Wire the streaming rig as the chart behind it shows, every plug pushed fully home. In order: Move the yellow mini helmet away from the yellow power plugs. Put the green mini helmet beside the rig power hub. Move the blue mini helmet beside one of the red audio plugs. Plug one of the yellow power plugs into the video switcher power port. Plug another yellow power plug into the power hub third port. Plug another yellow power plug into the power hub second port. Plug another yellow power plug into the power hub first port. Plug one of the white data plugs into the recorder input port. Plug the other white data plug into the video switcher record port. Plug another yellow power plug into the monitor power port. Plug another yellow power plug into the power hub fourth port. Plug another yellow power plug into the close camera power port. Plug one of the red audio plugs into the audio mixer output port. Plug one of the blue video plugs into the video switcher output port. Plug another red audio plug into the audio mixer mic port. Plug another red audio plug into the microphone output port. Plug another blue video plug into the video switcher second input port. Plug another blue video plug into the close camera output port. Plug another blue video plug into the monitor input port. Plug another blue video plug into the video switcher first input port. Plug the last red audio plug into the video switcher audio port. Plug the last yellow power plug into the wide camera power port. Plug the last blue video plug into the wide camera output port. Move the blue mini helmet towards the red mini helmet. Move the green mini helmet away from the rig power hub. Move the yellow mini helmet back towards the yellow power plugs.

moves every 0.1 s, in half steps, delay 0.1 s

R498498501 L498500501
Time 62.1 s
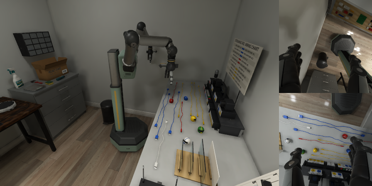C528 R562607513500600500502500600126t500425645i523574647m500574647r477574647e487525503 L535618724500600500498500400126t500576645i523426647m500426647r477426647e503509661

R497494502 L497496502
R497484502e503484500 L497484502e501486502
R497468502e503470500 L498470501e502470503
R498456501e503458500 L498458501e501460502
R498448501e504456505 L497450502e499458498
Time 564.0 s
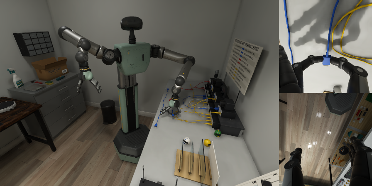C528 R408605463500600500600500508126t500425645i523574647m500574647r477574647e363514520 L567681489493599486598505483014t500520629i523397629m500488632r477398630e612580555

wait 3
L505470506500498500500
L513440511500494500500
L519420513497482500500
L523416518499472498500e519456526
L536418526500466500500e519456533
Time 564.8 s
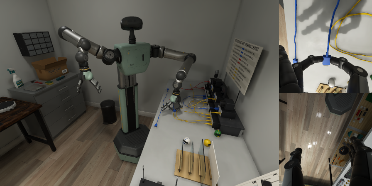C528 R408605463500600500600500508126t500425645i523574647m500574647r477574647e363514520 L570668491494599484600504493014t500520629i523397629m500488632r477398630e615575559

L548428537500462500500e522458548
L563448546500462500500e524470564
L573466553500462500500e522466568
L579484559502462499500e519472570
L581494558502462499500e514490571
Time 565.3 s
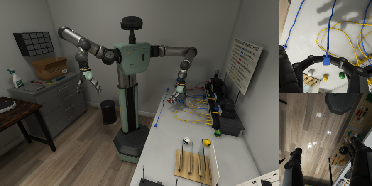C528 R409605463500600500600500508126t500425645i523574647m500574647r477574647e363514520 L587653502501599483596504528014t500520629i523397629m500488632r477398630e621564574

L578498557500462497500e511500573
L579500559500462497500e507500571
L579500559502462499500
L578498557502462499500
L578500557499462498500
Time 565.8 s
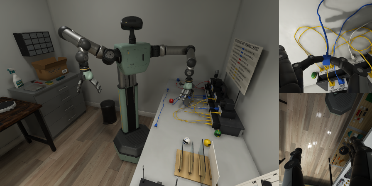C528 R409605463500600500600500508126t500425645i523574647m500574647r477574647e363514520 L609653517507599486579503561014t500520629i523397629m500488632r477398630e624562594

L579500559499462498500
L579498559500462497500
L580498556500464497500
L581498555502464499500
L585498552500466500500
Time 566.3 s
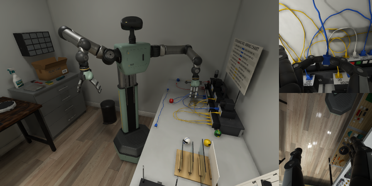C528 R409605463500600500600500508126t500425645i523574647m500574647r477574647e363514520 L632653533513599489553502585014t500520629i523397629m500488632r477398630e622563611

L590500546499474498500
L595502543500482497500
L596510534502490499500
L592522522502494499500e507500475
L572536507
